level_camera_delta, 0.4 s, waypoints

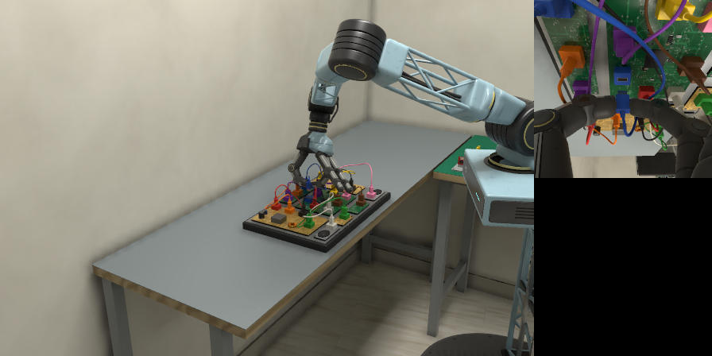R 116 654 1621, -18 93 -32, 82 -4 -57, 10, tips 0 -18 157, 30 126 156, 0 15 159, -30 127 155. Base. Camera 739, -1 36 93, 100 3 0

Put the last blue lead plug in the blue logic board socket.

R505514499500500500490t500522486i500500500m500466475r500501499 B500500500
